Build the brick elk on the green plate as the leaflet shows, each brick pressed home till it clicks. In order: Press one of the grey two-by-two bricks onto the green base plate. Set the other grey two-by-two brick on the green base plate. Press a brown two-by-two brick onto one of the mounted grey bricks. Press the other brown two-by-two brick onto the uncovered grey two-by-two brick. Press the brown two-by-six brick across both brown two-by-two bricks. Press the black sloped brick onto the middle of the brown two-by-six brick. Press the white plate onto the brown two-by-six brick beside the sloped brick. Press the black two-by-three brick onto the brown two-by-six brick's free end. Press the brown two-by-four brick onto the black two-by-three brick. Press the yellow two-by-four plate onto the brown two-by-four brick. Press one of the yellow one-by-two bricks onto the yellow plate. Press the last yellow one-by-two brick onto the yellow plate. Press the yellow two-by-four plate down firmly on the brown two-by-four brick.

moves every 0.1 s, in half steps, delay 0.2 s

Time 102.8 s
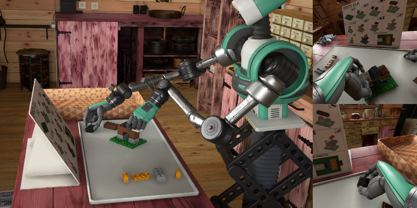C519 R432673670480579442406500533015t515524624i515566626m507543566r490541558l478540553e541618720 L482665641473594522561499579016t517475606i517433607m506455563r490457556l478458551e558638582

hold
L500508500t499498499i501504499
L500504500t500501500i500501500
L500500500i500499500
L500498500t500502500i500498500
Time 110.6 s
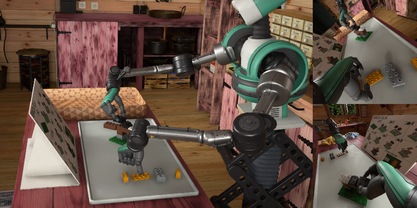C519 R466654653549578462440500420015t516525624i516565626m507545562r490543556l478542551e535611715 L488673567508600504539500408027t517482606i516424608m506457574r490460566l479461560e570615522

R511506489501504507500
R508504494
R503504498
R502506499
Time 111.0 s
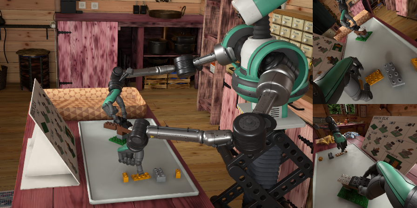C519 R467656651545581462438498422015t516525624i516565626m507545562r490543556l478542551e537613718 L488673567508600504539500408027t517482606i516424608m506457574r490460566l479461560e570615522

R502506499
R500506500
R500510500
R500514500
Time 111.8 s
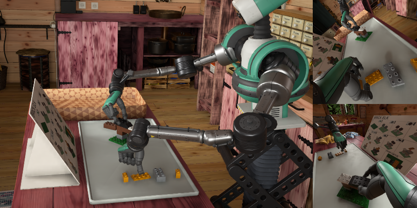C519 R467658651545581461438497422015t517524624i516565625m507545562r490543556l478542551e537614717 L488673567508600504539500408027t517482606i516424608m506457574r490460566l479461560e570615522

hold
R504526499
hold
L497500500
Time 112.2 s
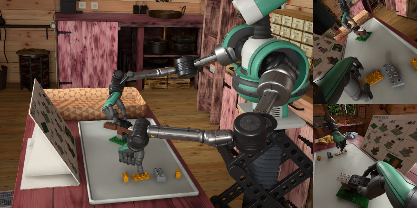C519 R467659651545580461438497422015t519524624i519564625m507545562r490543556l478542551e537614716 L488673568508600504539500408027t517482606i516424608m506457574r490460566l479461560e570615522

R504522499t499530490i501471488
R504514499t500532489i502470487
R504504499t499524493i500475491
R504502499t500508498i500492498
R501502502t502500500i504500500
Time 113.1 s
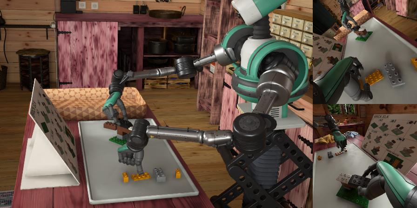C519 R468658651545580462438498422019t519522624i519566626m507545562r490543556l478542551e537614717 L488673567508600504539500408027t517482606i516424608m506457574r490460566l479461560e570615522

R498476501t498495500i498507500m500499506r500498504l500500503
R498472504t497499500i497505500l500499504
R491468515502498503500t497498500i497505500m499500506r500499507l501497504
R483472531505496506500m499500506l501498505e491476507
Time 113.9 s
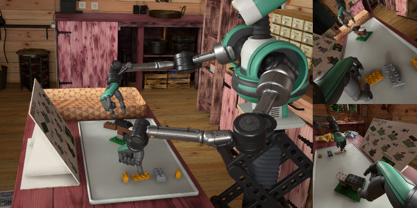C519 R462651661540587470442498418029t516516624i516577626m506544573r490541565l478539558e535608719 L488673567508600504539500408027t517482606i516424608m506457574r490460566l479461560e570615522

R464534574517484522500
R469542567517486522500
R475546553516488520500
R484546535512490516500
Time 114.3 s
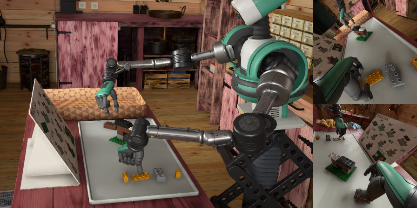C519 R454658677527595483452499412029t516516624i516577626m506544574r490541566l478539560e532605715 L488673567508600504539500408027t517482606i516424608m506457574r490460566l479461560e570615522

R492536519509492511500
R496528508505496506500
hold
R501506502501500502500
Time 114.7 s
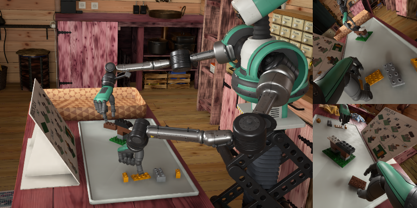C519 R451666683520598491456500410029t516516624i516577626m506544574r490541566l478539560e531605712 L488673567508600504539500408027t517482606i516424608m506457574r490460566l479461560e570615522

hold
hold
R505506493
R512512486500500503500
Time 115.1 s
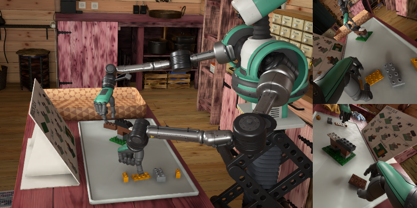C519 R451667683519598491456500410029t516516624i516577626m506544574r490541566l478539560e531606712 L488673567508600504539500408027t517482606i516424608m506457574r490460566l479461560e570615522

R516522485
R517526489t499503500i499497500
R513524495t499505500i499495500
R509518495t500505500i500494500
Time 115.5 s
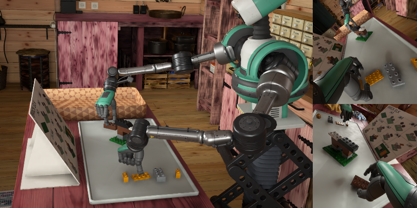C519 R454671680518598491456500410029t515517624i515577626m506544574r490541566l478539560e534609716 L488673567508600504539500408027t517482606i516424608m506457574r490460566l479461560e570615522

R506510498t500505500i500494500
Rt500504500i500494500
R500500500t500504500i500494500
Rt500504500i500494500
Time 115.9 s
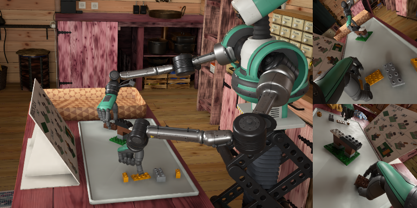C519 R455674680518598491456500410019t515523625i515570626m506544574r490541566l478539560e535611716 L488673567508600504539500408027t517482606i516424608m506457574r490460566l479461560e570615522

R500500500t500501499i500497499
Rt501512497i502487496m500500499r500500499l501500499
Rt502524493i504477492m500500497r500500497l501500497
Rt503532489i505471488
R500498500m500500497r500500497l501500497
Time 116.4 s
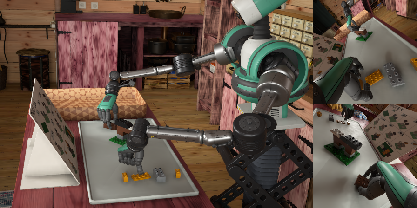C519 R455674680518598491456500410016t515524624i515566625m506544573r490541565l479539559e535611716 L488673567508600504539500408027t517482606i516424608m506457574r490460566l479461560e570615522

R500492500i504471488m500500497r500500497l501500497
R500486500m500500497
R502470499m500500497r500500497l500500498
R502454496499504498500t505530489i500470487m500500497l500500498
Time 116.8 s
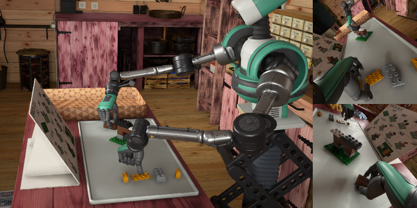C519 R455673680518598491457500410014t514526624i519566625m506544569r491540561l479539555e535611717 L488673567508600504539500408027t517482606i516424608m506457574r490460566l479461560e570615522

R503432488499508498500t508529490m500500497r499500497l500500498e509478534
R507418477499512498500e511474540
R515412458499512498500t509530489m500500497r500501498l500501499e515476539
R523418439497514500500e512482531
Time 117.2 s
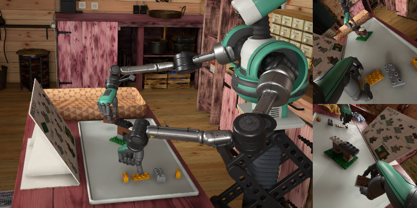C519 R456662678519598490453500412014t514526624i517566625m506544565r490540558l479539553e537607723 L488673567508600504539500408027t517482606i516424608m506457574r490460566l479461560e570615522

R529436421497514500500
R533456413499514498500t502531489i504471488m500501499r499501499l500501499
R534484417499512498500
R527502431497510500500
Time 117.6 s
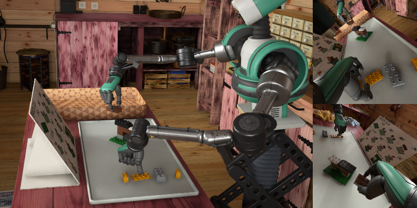C519 R461647665518598488445499417014t519525624i516565625m506544563r490541557l479540552e539604728 L488673567508600504539500408027t517482606i516424608m506457574r490460566l479461560e570615522

R518518455497506500500t501530489r500502499l500501499
R510520477499504498500
R505516491
hold
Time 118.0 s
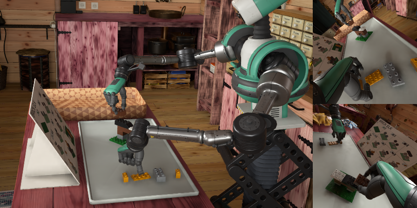C519 R466648652518597486440499420015t518525624i515565625m506545562r490543556l478542551e539606727 L488673567508600504539500408027t517482606i516424608m506457574r490460566l479461560e570615522

Rt500530489
hold
R501498502501498502500 L502500499
R505502503503492508500 L506510498
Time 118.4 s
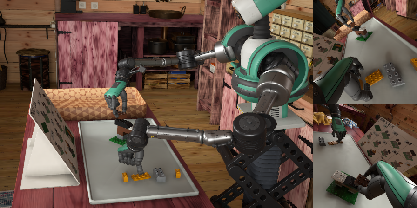C519 R466650651518597486439500421015t518525624i515565625m506545562r490543556l478542550e539607726 L488673567508600504539500408027t517482606i516424608m506457574r490460566l479461560e570615522

R510508503506484511500 L513520497499498498500
R508512501506488508500 L517526502
R503512500502494503500 L517528505
R500510500 L514524505
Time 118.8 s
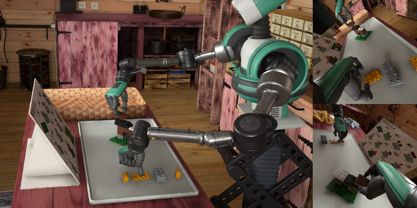C519 R467651652514598490445499416015t517526624i515566625m506545562r490543556l478542550e540607727 L490676567508600503539500408027t517482606i516424608m506457574r490460566l479461560e572616522

R500510500 L510518503
R500512500 L505510503
R503518500 L501506502
R503526500
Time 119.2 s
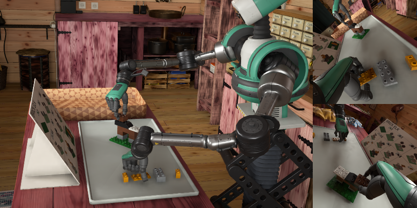C519 R467652652513599490446499416015t517526624i515566625m506545562r490543556l478542550e540608727 L492680568509600503539499408027t517482606i516424608m506457574r490460566l479461560e573617522

R501534502
R501540502
R501542502
hold
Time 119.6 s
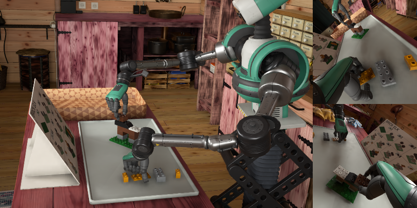C519 R467654652513599489446498416015t517525624i515565625m506545562r490543556l478542550e540609726 L493681568508600503539500408027t517482606i516424608m506457574r490460566l479461560e573617522

hold
hold
Rt501529490i504474489
hold
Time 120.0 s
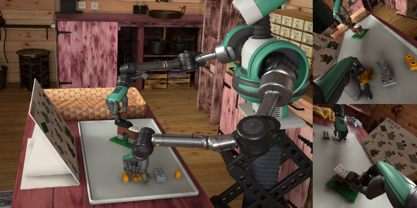C519 R467655652513599489446498416010t517528623i516561624m506545562r490543556l478542550e540609726 L493681568508600503539500408027t517482606i516424608m506457574r490460566l479461560e573617522

R503524500
L496500501
L494502499
hold
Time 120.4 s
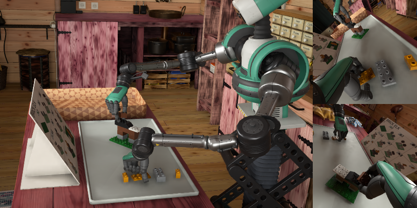C519 R467655652512599489446498416010t517528624i517561624m506545562r490543556l478542550e540609726 L493681568508600503539500408027t517482606i516424608m506457574r490460566l479461560e573617522

hold
hold
R504518502t500515496i501486495e500498503
R504512502t500499500i500499500
R503508500i500501500 L497500500
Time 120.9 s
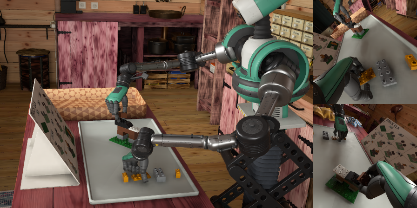C519 R467655652512599489445498416010t517528624i517561624m506545562r490543556l478542550e540609727 L492681568508600503539500408027t517482606i516424608m506457574r490460566l479461560e573617522

R503504500i501500500
R504500499i501501500
Rt500499500i500502500
R503500498t499494500i499508500m500499503r500499502l500499501
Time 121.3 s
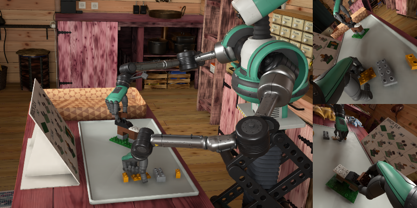C519 R467655652513599490446499416012t517526624i517561624m506545562r490543556l478542550e540608727 L492681568508600503539499408027t517482606i516424608m506457574r490460566l479461560e573617522

Rt498493501i498511501m500499506r500496504l501498505
R502500499t498496500i498512501m500500507r500499505l500499504
Rt499498500i499506500m500500506r500499503l500500504
R501498502t499499500i500502500m500500503r500501504l501499504
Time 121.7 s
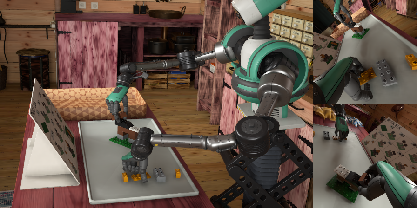C519 R468655652514599490446499416022t516521624i516571625m506544567r490541559l478540553e540608727 L492681568508600503539500408027t517482606i516424608m506457574r490460566l479461560e573617522

R501498502t499498500i500501500m500500503
R500494500m500499504r500501503l501499503
R500494500t500499500r500500502
R500494500
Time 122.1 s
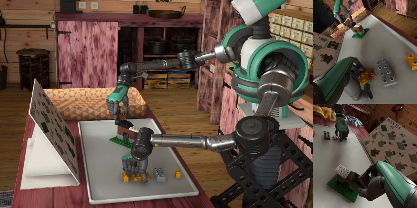C519 R468655652514599490446499416025t515519624i515575625m506544572r490541563l479539558e540608727 L492681568508600503539499408027t517482606i516424608m506457574r490460566l479461560e573617522

Rr500499501l500500501
Rr500499501
hold
R500500500500502500500t500498500i500502500
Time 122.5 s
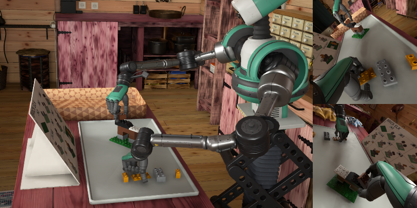C519 R468654652514599490446499416026t515518624i515575625m506543574r490540565l479539560e540608727 L492681568508600503539499408027t517482606i516424608m506457574r490460566l479461560e573617522

R498498497499512498500
R496498495499524498500
R495496497499530496500
R496494498498530497500
R497492502498530497500
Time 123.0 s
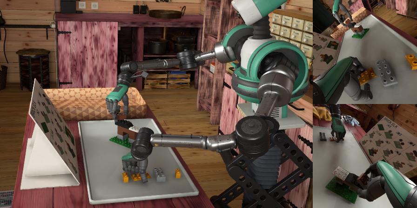C519 R467654651513598488437499423028t515517624i515577625m506543574r490540566l479539560e541608728 L492681568509600503539499408027t517482606i516424608m506457574r490460566l479461560e573617522

R500494503498528497500
R500494503500518497500
hold
R500498500
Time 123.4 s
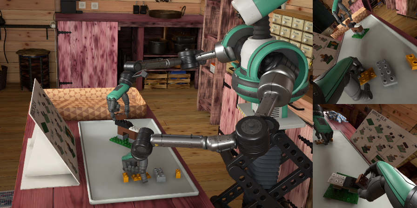C519 R466653651514598484422500437028t515517624i515577625m506543574r490540566l479539560e542607730 L492681568508600503539499408027t517482606i516424608m506457574r490460566l479461560e573617522

hold
R500500500497500500500
R498500504488502491500
R495502509476504483500t500503500i500498500
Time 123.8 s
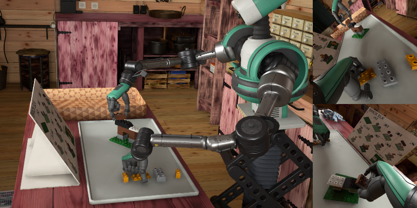C519 R466652651514598484422501438028t515517624i515577625m506543574r490540566l479539560e542607730 L492681568509600503539499408027t517482606i516424608m506457574r490460566l479461560e573617522

R493500511470506478500t500505500i500496500m500500499
R493500511471506479500t501513498i501488498m500500497r500500498l500500498
R495498507480504488500t500502500i500498500m500501500r500500501l501500500
R498500501t500497501i500502501m500500501r500500501
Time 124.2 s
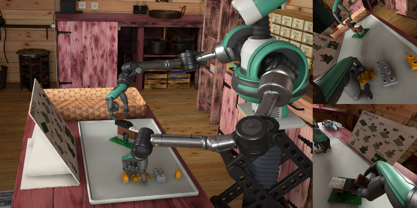C519 R465652653525590466420500441020t515522624i515572625m506543573r490540565l479539559e543610730 L492681568509600503539499408027t517482606i516424608m506457574r490460566l479461560e573617522

Rt499494501i499505501l500500501
Rt500501500i500498500
Rt500506500i500495500
Ri500495500
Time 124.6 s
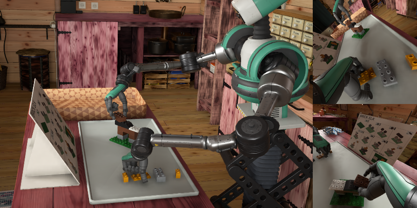C519 R465652652527589462419499441023t515520624i515574625m506543574r490540566l479539560e543611729 L492681568508600503539499408027t517482606i516424608m506457574r490460566l479461560e573617522

Rt500505500i500495500
Rt500500499i500499500
Rt501510497i501489497m500500499r500500499l500500499
Rt502521494i503479494m500500497r500500497l501500497
